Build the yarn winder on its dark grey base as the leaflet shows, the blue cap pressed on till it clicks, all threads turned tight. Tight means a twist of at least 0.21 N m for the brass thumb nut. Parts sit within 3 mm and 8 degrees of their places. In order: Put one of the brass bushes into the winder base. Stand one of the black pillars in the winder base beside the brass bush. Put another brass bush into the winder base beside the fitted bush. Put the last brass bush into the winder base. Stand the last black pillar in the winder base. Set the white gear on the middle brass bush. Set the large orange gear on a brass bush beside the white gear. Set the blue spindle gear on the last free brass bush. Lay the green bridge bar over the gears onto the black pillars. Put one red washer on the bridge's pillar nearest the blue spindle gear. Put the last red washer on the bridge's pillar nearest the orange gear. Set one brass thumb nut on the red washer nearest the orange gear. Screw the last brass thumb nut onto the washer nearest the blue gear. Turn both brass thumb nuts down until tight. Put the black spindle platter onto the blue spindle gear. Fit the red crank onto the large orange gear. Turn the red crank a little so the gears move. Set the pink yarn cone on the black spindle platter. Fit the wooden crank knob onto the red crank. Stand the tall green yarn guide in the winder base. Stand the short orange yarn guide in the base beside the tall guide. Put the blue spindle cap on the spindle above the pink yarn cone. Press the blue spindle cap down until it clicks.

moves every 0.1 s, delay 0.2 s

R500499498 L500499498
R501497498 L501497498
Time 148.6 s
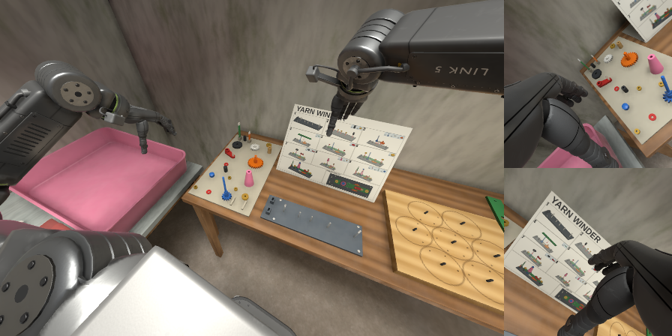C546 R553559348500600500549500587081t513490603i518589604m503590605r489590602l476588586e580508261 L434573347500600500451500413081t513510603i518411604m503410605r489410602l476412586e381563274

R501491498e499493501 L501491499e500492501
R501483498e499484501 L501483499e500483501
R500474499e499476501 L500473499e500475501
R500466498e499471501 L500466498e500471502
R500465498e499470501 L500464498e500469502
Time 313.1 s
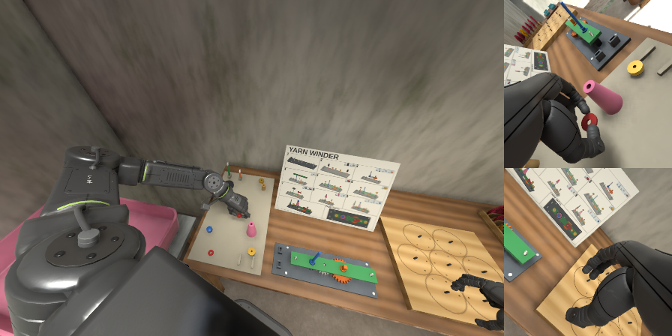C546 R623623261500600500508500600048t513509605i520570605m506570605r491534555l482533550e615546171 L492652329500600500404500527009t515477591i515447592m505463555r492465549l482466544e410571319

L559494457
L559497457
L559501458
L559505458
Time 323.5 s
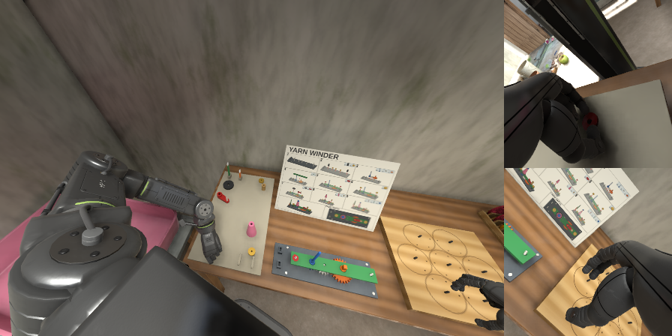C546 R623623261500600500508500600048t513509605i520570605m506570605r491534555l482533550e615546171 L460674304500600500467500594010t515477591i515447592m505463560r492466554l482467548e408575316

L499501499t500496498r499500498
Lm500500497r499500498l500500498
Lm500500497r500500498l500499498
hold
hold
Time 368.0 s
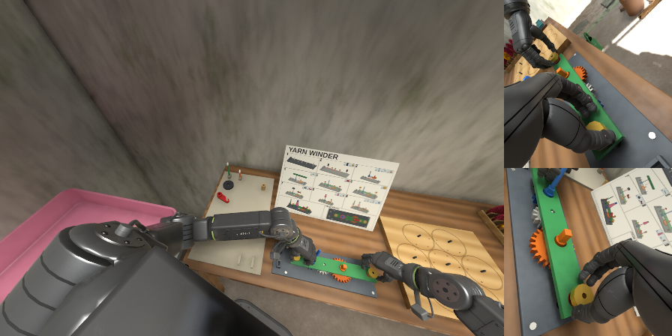C546 R595659284501600501447500585028t511518605i520558606m505558605r492533555l482533550e617587197 L541659300500600501405499532032t522487605i520442606m507444605r492466555l482467550e447617305

R532500526 L492500461t498498499
R512498524 L507499469
R480498507i498495499 L518499501t501502500
R461498488 L521499531t501501500e524494516
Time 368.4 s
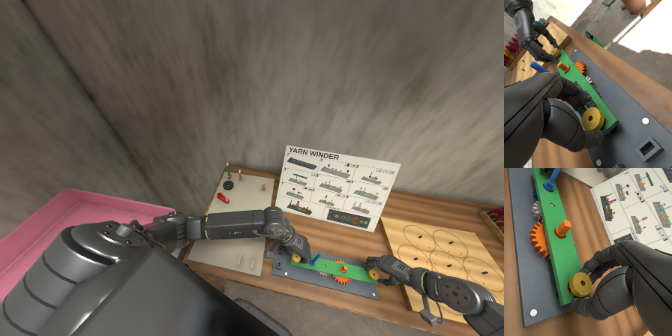C546 R603660285500600500447500585026t513521605i521560606m506559605r492533555l482533550e616588198 L537659293500600500405500531025t511478604i520441606m505440605r492466555l482467550e442618298

R467500475i500500499 L507499540
R486500474 L491499532t493496500
R518501493t504505499i500501500 L482500508t488492500
R539501514t501501499 L481502473t492493499
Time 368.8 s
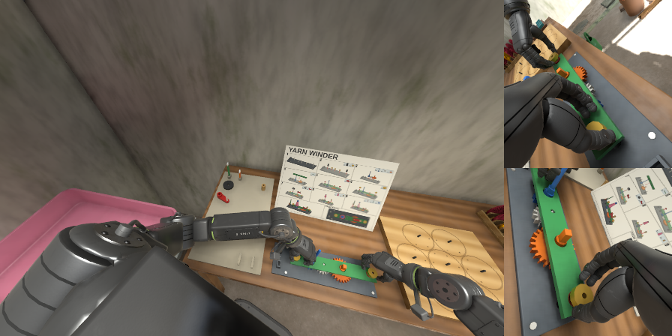C546 R595659284501600501447500585027t511518605i520558605m505558605r492533555l482533550e617587197 L541659300500600501405499532032t523487605i520442606m507444605r492466555l482467550e446617305

R532499526 L493500461t498498499
R512498524 L507499469
R480498507i500495499 L518499501t501501500
R461499488i500498500 L520499531e523494516
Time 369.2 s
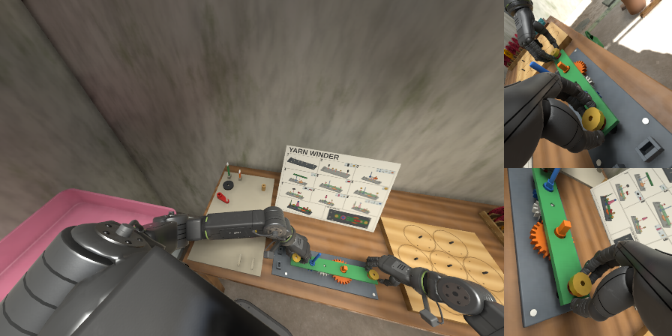C546 R603659285500600500447500585027t513520604i520560606m506559605r492533555l482533550e616587198 L537659293500600500405500531026t512479604i520441606m505440605r492466555l482467550e442618298

R467500475 L507499540e510489519
R486500473 L491499532t493496500
R518500493t504506500 L483500508t488492500
R539501514t501502500i500501500 L481502473t492493499
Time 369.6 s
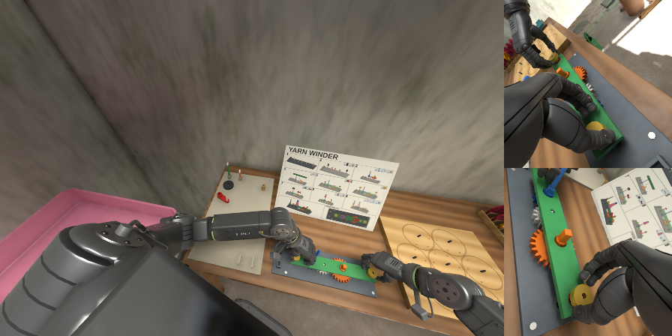C546 R595659284501600501447500585028t511518604i520558605m505558605r492533555l482533550e617587197 L541659300500600501405499532032t522487605i520442606m507444605r492466555l482467550e447617305

R532500526 L492500461t498498500
R512499524i500499500 L507499469
R481498507i499495499 L518499501
R461498489t499500500i500498500 L521499531
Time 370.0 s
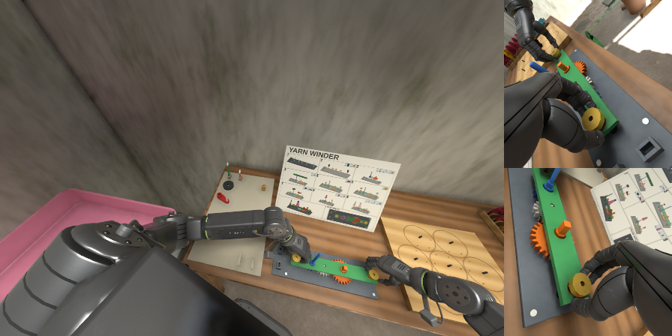C546 R603659285500600500447500585026t513521604i520560606m506559605r492533555l482533550e616588198 L537659293500600500405500531026t511479605i520441606m505440605r492466555l482467550e442618298

R467499475 L507499540e510490519
R486500473t505503500 L491499532t493495499
R518501492t505506500e504490494 L482500508t490492499
R539502515t501502500i500501500 L481502474t491492498
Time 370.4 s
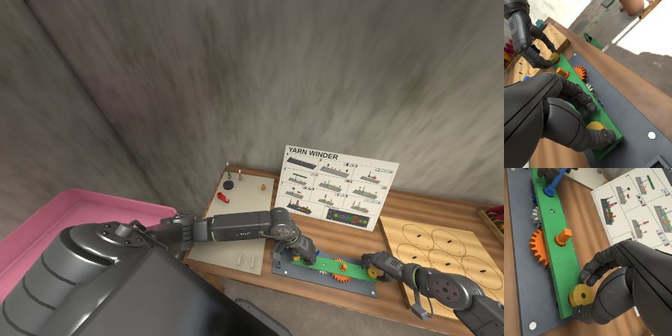C546 R595659284501600501447500585028t511518605i520558606m505558605r492533555l482533550e617587197 L541659299500600501405499532032t523487606i520442606m508444605r492466555l482467550e447617304

R532500527 L493500461t497498499
R512498525 L507499469t499500500
R481497507t500499500i499495499 L518499501
R461498488i500498500 L521499530
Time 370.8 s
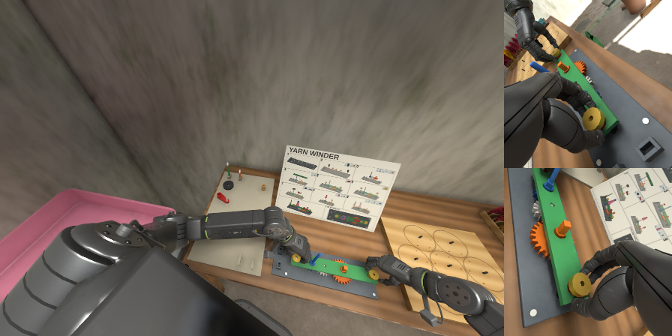C546 R603659285500600500447500585026t513521605i520560606m506559605r492533555l482533550e616587198 L537659293500600500405500531025t511478604i520441606m505440605r492466555l482467550e442618298

R465499480 L512499538t500499500
R479500481t505503500 L501499531t493495500
R494501490t504507500
R502502498t501502500i500501500 L500502513t491489499
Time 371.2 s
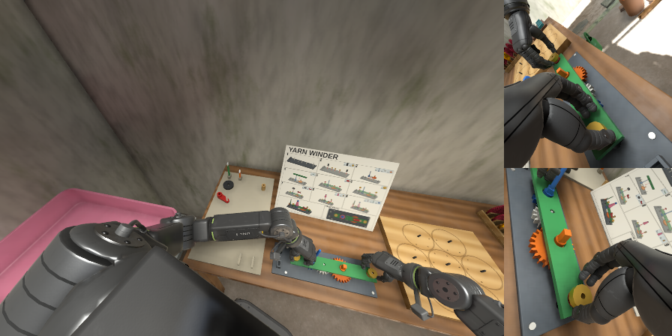C546 R595659284501600501447500585028t511517605i520558606m505558605r492533555l482533550e617586199 L542659298499600500405499533033t524488605i520442606m509444605r492466555l482467550e448618304

L499501504t495495499
Lt498499499
Lt500501500
hold
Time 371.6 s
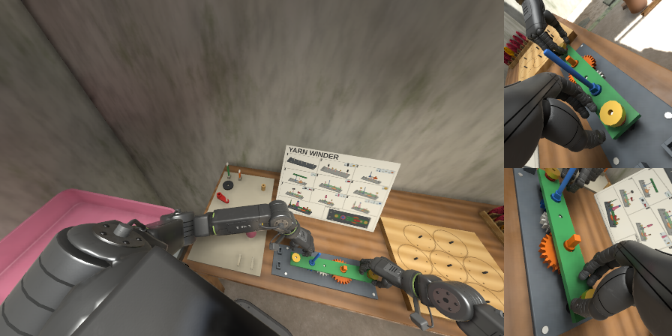C546 R594659281500600500447500585025t513521605i520558606m505558605r492533555l482533550e616585194 L541659301499600500405500531023t512478605i520442606m505442605r492466555l482467550e445617301

Lt501501500
hold
hold
R499500500 L499500500
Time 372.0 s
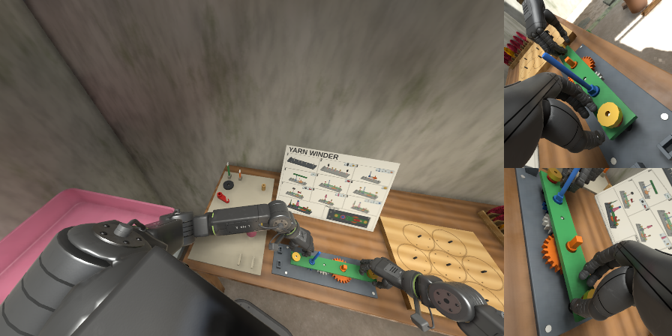C546 R594659281500600500447500585025t513521605i520558606m505558605r492533555l482533550e616585195 L541659302500600500405500531025t512479604i520442606m505442605r492466555l482467550e446617302

hold
hold
hold
R500499496 L496499502
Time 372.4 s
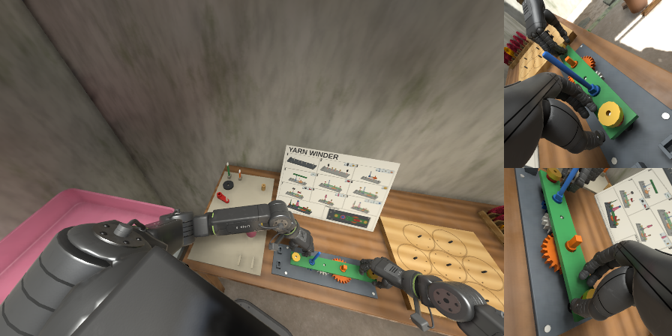C546 R594659281500600500447500585025t513521605i520558606m505558605r492533555l482533550e616585195 L541659302500600500405500531025t512479604i520442606m505442605r492466555l482467550e446617302

R504499495 L492499500
R520499504 L486499482e485500496
R535499518 L483499462e482504488
R531499526 L491500459
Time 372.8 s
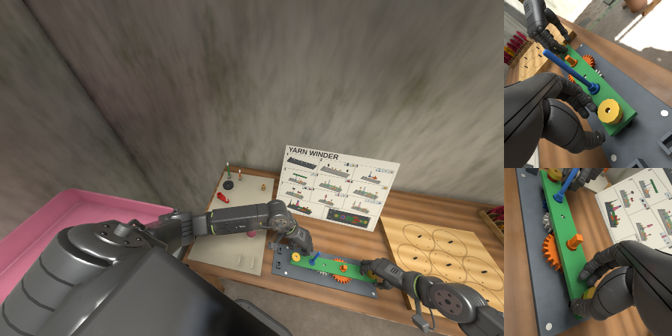C546 R595659280500600500447500585026t513521605i520558606m506559606r492533555l482533550e616585195 L539659301500600500405500531025t512479604i520442606m505442605r492466555l482467550e444617302

R514499523 L504500472
R484499505i499496499 L516500505
R463499486 L519499533
R467499476 L508499540
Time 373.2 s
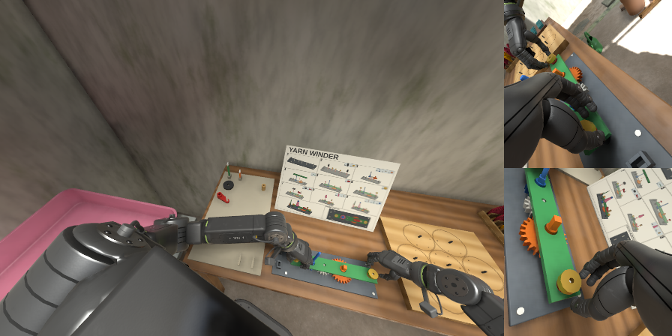C546 R601659287500600500447500585026t513521605i520559606m505558605r492533555l482533550e616587200 L539660292500600500405499531026t513480604i520442606m505442605r492466555l482467550e443619299

R484499477 L496499531t493496500
R516501497t503505499 L488500501t490491499
R537501515t501502500 L482501469e479504488
R531499523 L490499459t499499500e489507486
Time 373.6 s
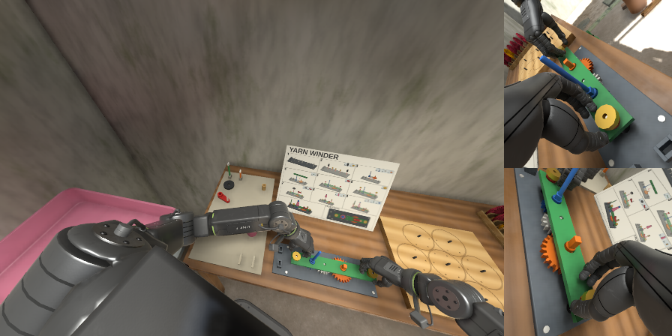C546 R596659281501600500447500585026t513520605i520558605m506558605r492533555l482533550e617585195 L540659301500600500405500531026t513481605i520442606m505442605r492466555l482467550e445617302

R512498520 L502498471
R482498503 L515499505
R463499486 L519500534
R467500476 L508500541
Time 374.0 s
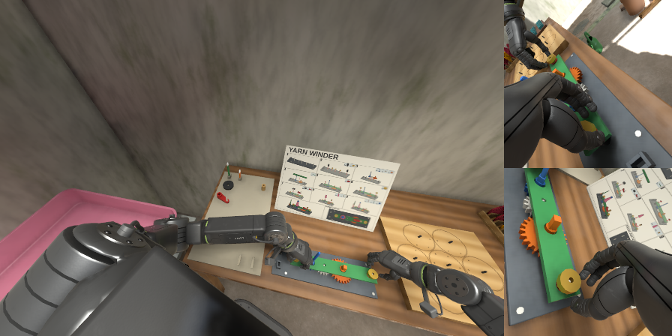C546 R602659287500600500447500585025t513521605i520558605m505558605r492533555l482533550e616587200 L539659292500600500405500531026t513480605i520442606m505442605r492466555l482467550e444619299

R484500478 L496499531t493496499
R515501497 L487500500t492491499
R537500514 L482500468t497496499e479504488
R531498523 L490499459t499499500
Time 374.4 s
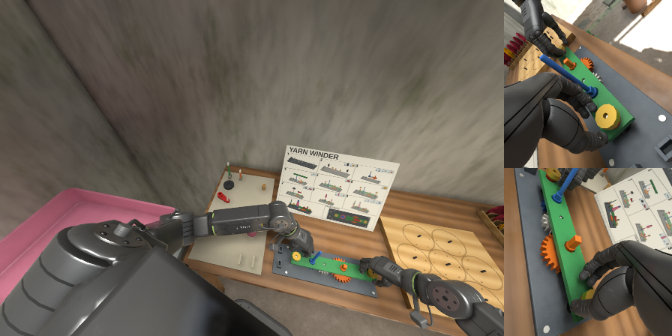C546 R596660281501600500447500585025t513520605i520558605m506558605r492533555l482533550e616585195 L540659301500600500405500531026t514480605i520442606m505442605r492466555l482467550e445617302

R512497520 L502499471
R483498504e500501506 L515499505
R463500486e501495492 L519500534
R467500476 L509500540
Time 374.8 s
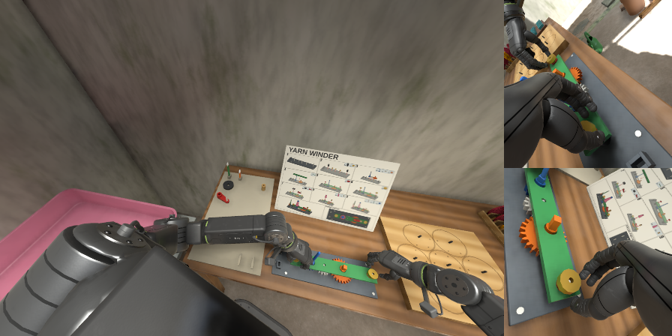C546 R602659287500600500447500585025t513521605i520558605m505558605r492533555l482533550e616587200 L539659292500600500405500531026t513480605i520442606m505442605r492466555l482467550e444619299

R483500477 L496499531
R515500497t504505499 L487500499t490490499
R537500514t501501499 L481500468t497496499
R531498523 L490499459t500499500
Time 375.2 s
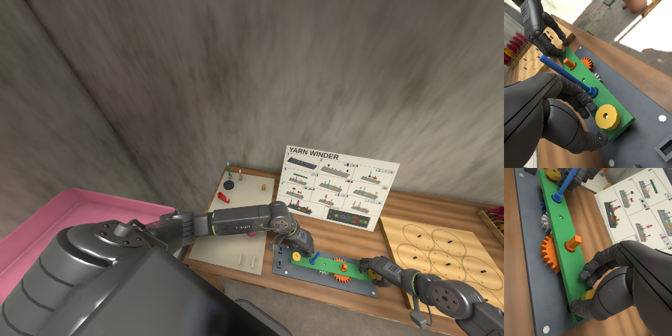C546 R596660281501600500447500585025t513521605i520558605m506558605r492533555l482533550e617585195 L540660301500600500405500531026t513480605i520442606m505442605r492466555l482467550e445617302

R512498520t499499500 L503499472
R483498504 L515499505
R463500486 L518499534e521493517
R467500476 L508499540
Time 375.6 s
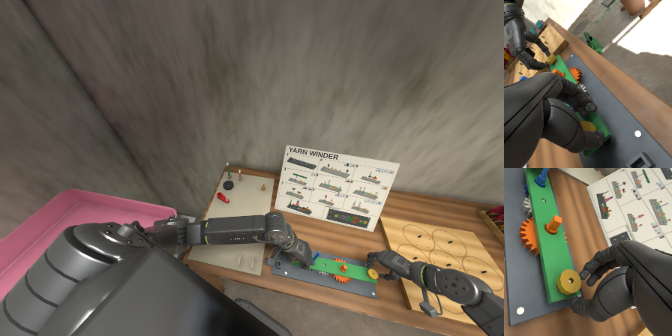C546 R602659287500600500447500585025t513520604i520558605m505558605r492533555l482533550e617587201 L539660292500600500405500531026t513480605i520442606m505442605r492466555l482467550e444619299

R484500477t504503500 L496499531t493496499
R515500497t504505500 L488500501t490491499
R537500514t501502500 L482501469
R531499523 L490499459t499499500
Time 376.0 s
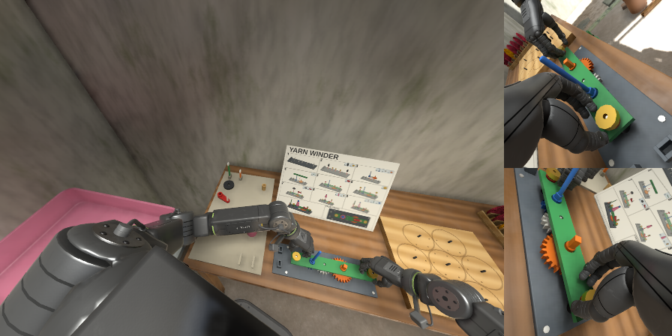C546 R596659281501600500447500585026t512520604i520558605m506558605r492533555l482533550e617585196 L540659301500600500405500531026t513480605i520442606m505442605r492466555l482467550e445617302

R512498520 L502499471
R482498504 L515499505
R463499486 L518500534e521493517
R467500476 L509499540
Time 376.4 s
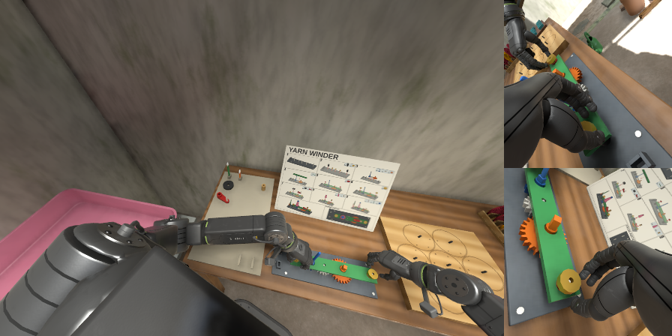C546 R602659287500600500447500585025t513521604i520558605m505558605r492533555l482533550e616587201 L539659292500600500405500531025t513480605i520442606m505442605r492466555l482467550e444619299

R484500477t505503500 L496499531t493496499
R515501497 L488500501t490491499
R537501515 L482501469
R531499523 L490499460t499499500
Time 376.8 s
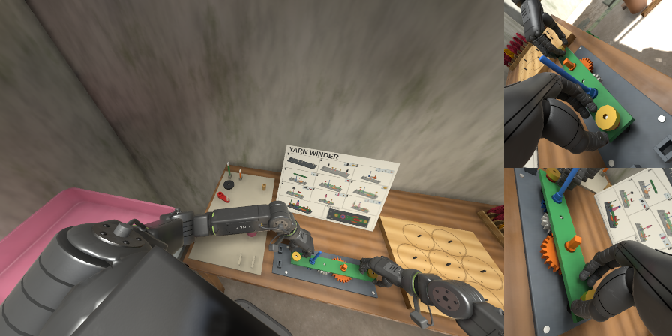C546 R596659281501600500447500585025t513520605i520558605m506558605r492533555l482533550e617585196 L540659301500600500405500531026t513480604i520442606m505442605r492466555l482467550e445617303

R512498520 L502499471
R482498503e500501505 L515499505
R463499487e501495492 L519500532
R470500483 L510500534
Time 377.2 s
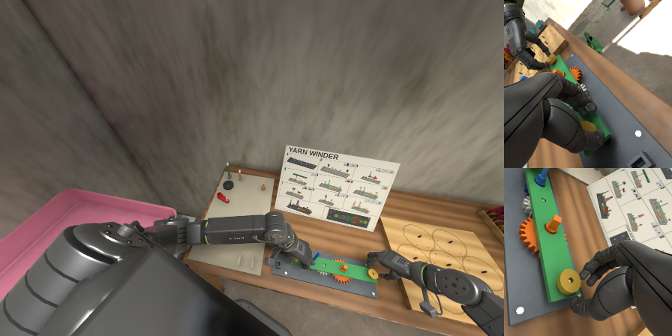C546 R602659287500600500447500585025t513521605i520558605m505558605r492533555l482533550e617587201 L539659292500600500405500531026t513480605i520442606m505442605r492466555l482467550e444619299

R487501487 L500501522t493496500
R506503499t504506499 L497502509t489491499m498496501
R514504505t501502500 L495504493t493491499
R511502504 L495502489
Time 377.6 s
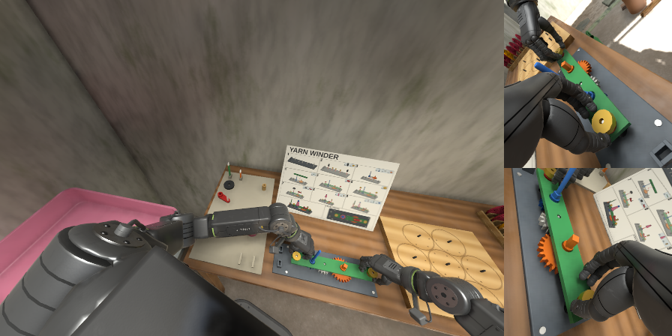C546 R596660283500600500447500585025t513520605i520558605m505558605r492533555l482533550e617585198 L541660300500600500405500531027t513482605i520442606m505442605r492466555l482467550e446617302

Rt497502500 L495500490t500498499
Rt496503499
Lt506497500
Rt497503499 Lt508496500
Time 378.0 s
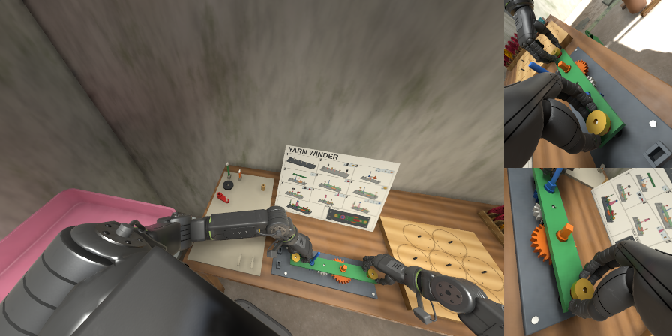C546 R598660284500600500447500585027t514519605i520558605m505558605r492533555l482533550e617585198 L539660297500600500405500531026t506481604i520442606m506442605r492466555l482467550e444618300

Rt498504499 Lt508496500
Lt509495500
Rt499505499 Lt509495500
Lt508494499
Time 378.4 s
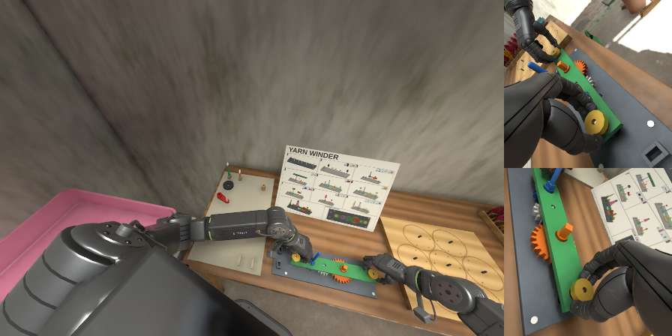C546 R598660284500600500447500585027t512519605i520558605m505558605r492533555l482533550e617585198 L539660297500600500405499531028t509482604i520442606m506442605r492466555l482467550e444618300

Rt499505499 Lt507493499
Rt499506499 Lt506492499
hold
Lt504491499
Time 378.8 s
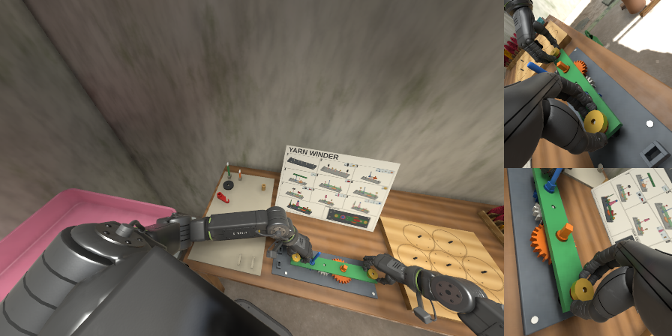C546 R598660284500600500447500585027t512519604i520558605m505558605r492533555l482533550e617585198 L539660297499600500405499531028t514483605i520442606m506442605r492466555l482467550e444618300

Rt499506499 Lt503490498
hold
Rt499505499i500502500m500502500 Lt502492498i500498500m499498500
R500499500 L500499498500495499500
R500498499t500504500i500502500 L499499497500490499500i500498500
L498498496500485499500t501492499m500499500e495512478
